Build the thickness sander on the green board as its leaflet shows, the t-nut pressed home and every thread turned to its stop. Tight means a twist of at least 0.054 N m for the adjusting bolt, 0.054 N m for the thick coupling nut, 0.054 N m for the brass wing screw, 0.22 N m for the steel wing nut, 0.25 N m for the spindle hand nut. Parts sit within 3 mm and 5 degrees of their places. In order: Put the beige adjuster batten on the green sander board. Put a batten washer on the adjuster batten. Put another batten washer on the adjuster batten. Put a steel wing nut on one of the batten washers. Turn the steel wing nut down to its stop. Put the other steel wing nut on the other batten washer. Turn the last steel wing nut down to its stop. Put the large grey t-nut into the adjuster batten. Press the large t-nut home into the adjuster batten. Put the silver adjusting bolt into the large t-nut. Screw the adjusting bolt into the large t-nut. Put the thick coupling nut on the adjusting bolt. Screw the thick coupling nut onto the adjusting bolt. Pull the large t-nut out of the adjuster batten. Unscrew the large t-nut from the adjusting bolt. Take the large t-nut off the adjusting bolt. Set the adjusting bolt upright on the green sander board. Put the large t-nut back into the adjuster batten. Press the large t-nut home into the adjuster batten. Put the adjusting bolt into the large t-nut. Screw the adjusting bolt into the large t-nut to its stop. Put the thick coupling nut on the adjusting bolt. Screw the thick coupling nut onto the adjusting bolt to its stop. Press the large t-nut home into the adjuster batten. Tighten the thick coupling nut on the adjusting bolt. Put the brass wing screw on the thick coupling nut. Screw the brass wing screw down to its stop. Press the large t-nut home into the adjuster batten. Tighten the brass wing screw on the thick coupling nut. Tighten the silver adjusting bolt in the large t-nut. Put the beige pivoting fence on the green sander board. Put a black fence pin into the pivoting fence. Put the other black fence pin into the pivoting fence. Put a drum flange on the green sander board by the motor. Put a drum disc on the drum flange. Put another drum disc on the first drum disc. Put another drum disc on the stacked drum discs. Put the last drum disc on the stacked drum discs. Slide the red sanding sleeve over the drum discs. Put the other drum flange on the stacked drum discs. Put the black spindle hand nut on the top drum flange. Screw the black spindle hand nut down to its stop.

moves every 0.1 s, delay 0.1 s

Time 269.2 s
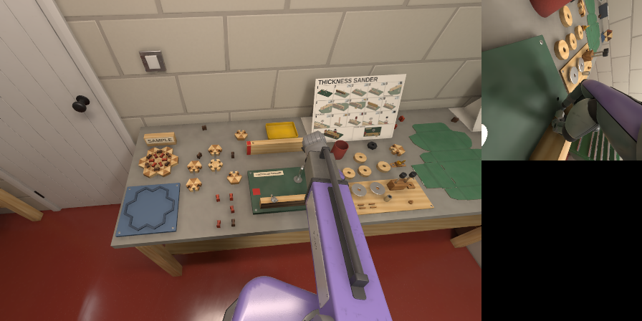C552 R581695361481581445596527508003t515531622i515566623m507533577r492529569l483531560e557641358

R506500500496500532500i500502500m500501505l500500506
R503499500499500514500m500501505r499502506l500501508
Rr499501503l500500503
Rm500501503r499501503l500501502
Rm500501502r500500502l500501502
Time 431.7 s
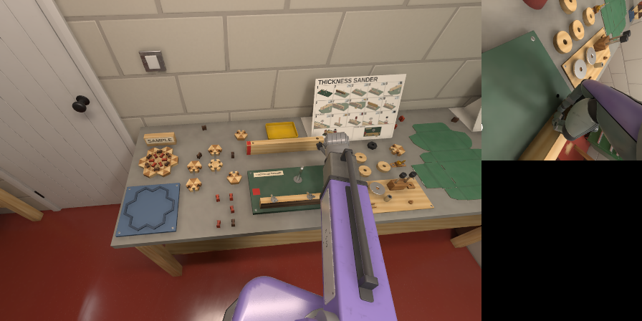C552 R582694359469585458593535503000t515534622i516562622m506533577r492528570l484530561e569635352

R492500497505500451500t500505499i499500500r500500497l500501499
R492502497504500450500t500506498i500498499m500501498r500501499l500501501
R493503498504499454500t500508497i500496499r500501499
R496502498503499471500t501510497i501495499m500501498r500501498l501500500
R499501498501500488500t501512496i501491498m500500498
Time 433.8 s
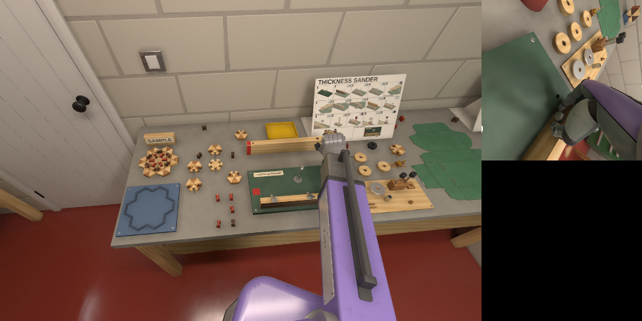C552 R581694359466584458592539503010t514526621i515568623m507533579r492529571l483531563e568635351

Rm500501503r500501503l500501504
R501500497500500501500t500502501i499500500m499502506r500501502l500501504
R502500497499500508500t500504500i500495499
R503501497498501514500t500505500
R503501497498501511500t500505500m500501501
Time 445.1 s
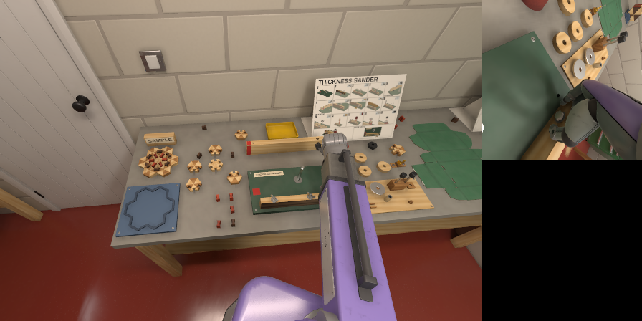C552 R581694359466584458592539503023t515521622i516582623m506536587r492531578l482531569e568636351

R502500498499501506500t500504500i498498500
R503500498498501513500t500508500i499493501
R504501498498501513500t500510500i499489501
R502500497t500509500i499487500
Rt500503500i499491500
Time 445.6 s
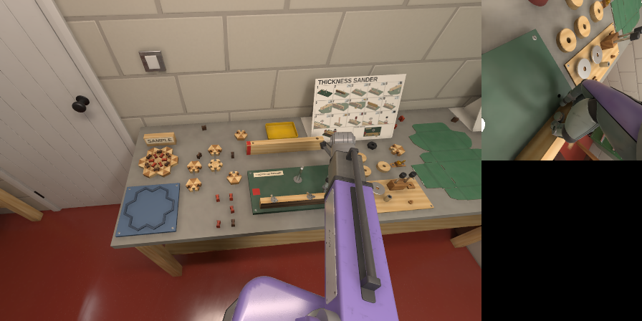C552 R582694359456578457587550502012t515529622i516578623m506536587r492530577l482532570e574635353

R499501497t500503500r499501501
Ri499494500
Ri499491499
R499501497500500500500t500499500i499490499
Ri500492499
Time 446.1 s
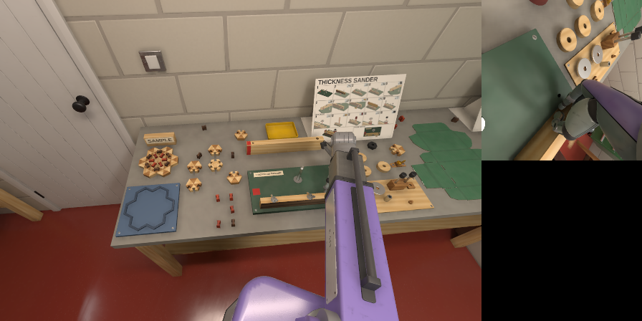C552 R582694359456578457587550502005t515532622i516569623m506536587r492531578l482532570e574635353

hold
R500501497500501500500t500504499
R498500497501501488500t500510497i500493499m501499498r500500498l501500499
R495500497503500470500t501515495i501487497m501498496r500499496l501499496
R492499497504500457500t501515495i501488497m500498496l502499496
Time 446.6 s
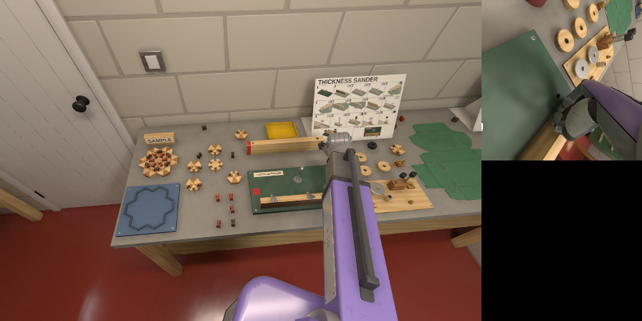C552 R582694359465583457592540502001t515533622i516562622m506536586r491531577l482532569e571635352

R492500497504500453500t501513496i501491498m500498496r500499496l502499496
R492501497504500452500t501510497i501494499m500498496r500499496l502500496
R493502497504499452500t500508497i500495499m500499496r500499496l501499496
R495502498503499464500t500506498i500498499m500499496r500499496l501499496
Rt500504499i500499500m500499496r500499496l500500498
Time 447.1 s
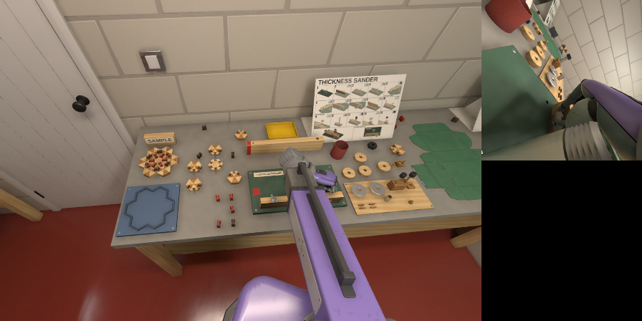C552 R581694359536586463592462503000t516534622i516561622m506533579r492529572l484531562e540650349

R500501498500500495500t500503499i500499500m500500497r500500497l500501500
Rm500501500r500501499l500501503
Rt500504499i500498500m500501502
Rt500503499m500500501l500500502
Rt500501500i500499500m500499499r500499499l500500499
R502500498500500505500t500499500i500501500
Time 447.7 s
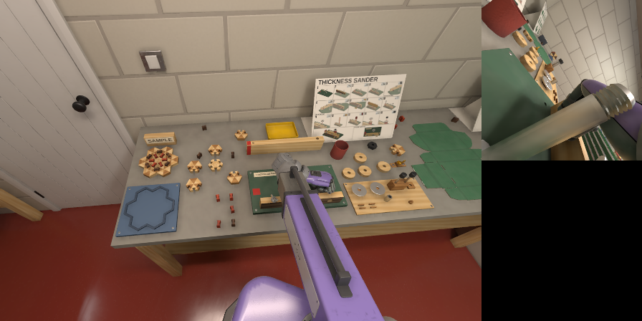C552 R580694359544582464589454503000t516534622i516563622m506533577r492529570l483531562e535656349

R505499498498501520500
R507498499497501534500t500498500i500501500
R508498499497501541500i500502500
R507498499497500542500t500496500i499505501
R507499499497500542500t499494500i498507501m500501504r500501503l500500503
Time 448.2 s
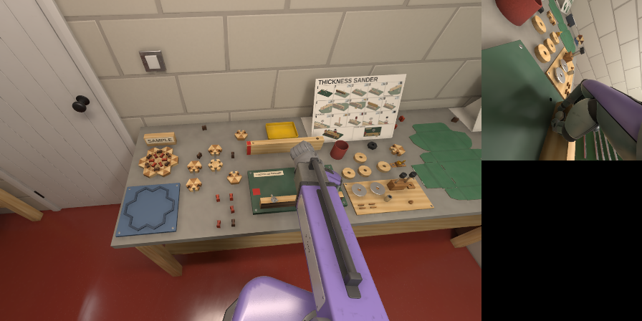C552 R581694359503592460600497503001t516531622i517564623m506532576r492529570l483531561e547644349

R507499499497500537500i497507500m500502507r499502505l500500505
R505499499499501523500i497507500m500503508l500500504
Rm500503506r500501503
R501499497500500502500i498506500m500502504r500501503l500501502
R501500497i498506500r500501503l500501502
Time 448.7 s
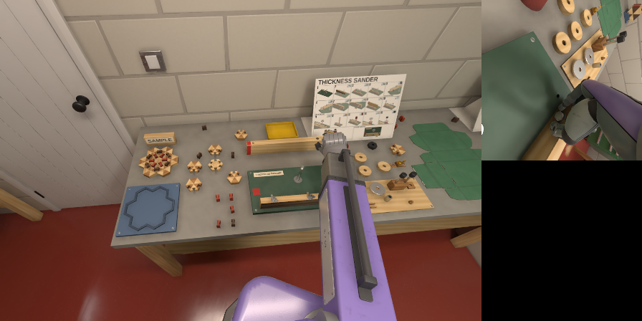C552 R581694359466584458592538502011t515526622i515568623m507536585r492530575l483531565e568636352

Rl500501505
Rt500501500
Ri498503500
R502500497499501506500t500504500i500497500
R503501497499501513500t500505500i500495499l500501501
R503501497499501513500t500505500
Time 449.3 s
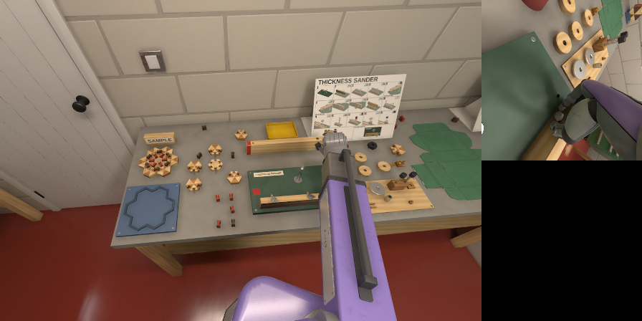C552 R582694359464583457591541503009t515527622i515568623m507536586r491532578l482532570e569635352

R501501497t500504500
Rt500503500i499500500
R500501497500500500500i500501500
R498501497501500488500t499500500
R495500497503500470500
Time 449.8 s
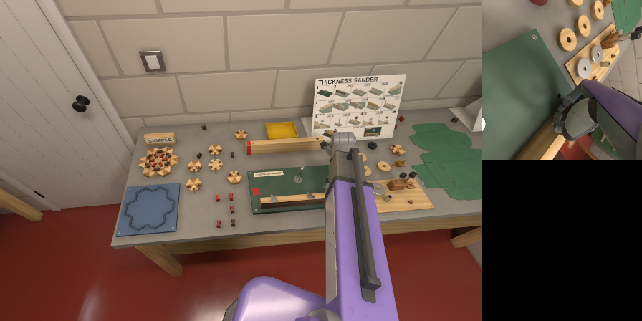C552 R582694359456579457587550502002t515532622i516564622m507536586r492531577l482532570e574635353

R492499497504500457500
R492499497504500452500t500501500i499502501
R492501497504500451500
R493502497504499451500t500504499i499504500
R495501498504499464500t500510497i499497499m500499498r500499497l501499498
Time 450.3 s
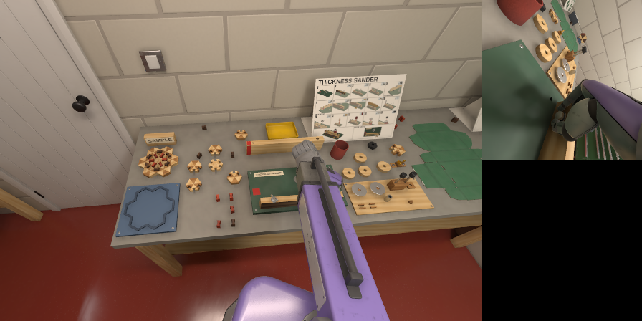C552 R581694359515591461599485503003t516532622i516564623m506536586r491531578l482532570e546645349

R497500498502500482500t501515495i501490498m500498496r500499496l501499496
Rt501515495i501488497m500498496r500499496l502499496
Ri501490498m500498496r500499496l502499496
Rm500498496r500499496l502500496
R501499498t501509497i501494499m500499498r500499498l501500498
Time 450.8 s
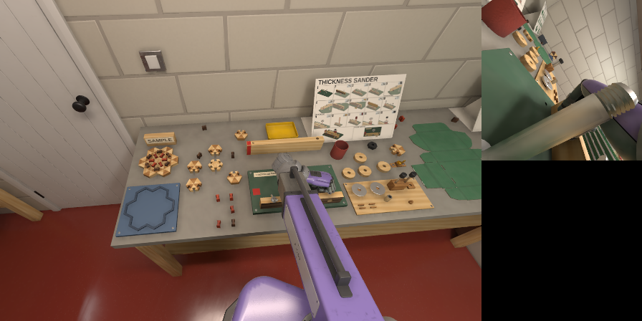C552 R580695359543583464589454502000t516535622i516563622m507534582r492530574l483531566e535656348

Rt500502500i500499500m500501501r500500501l500500502
R502499498499500505500t500499500i500501500m500501503r500501502l499500502
R504498499498500520500l499500502
R507498499497500534500t500499499i500501500
R508498498497501540500i500501500
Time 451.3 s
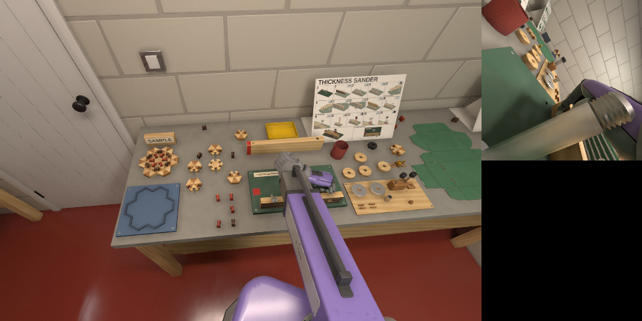C552 R581695358535586463593464503000t516534622i516564623m507534582r492530574l483531565e538652349

R508498499497501542500t499497500i499505500
R507499499497500543500t499492500i499510500m500501502r500500501l500501503
R507499499498500538500t499490500i498512500m500502503r500500502l500501504
R505499499499500523500t499493500i497513500r500501503l500501502
R502499498500500509500t500498500i497511500m500502502l500501502
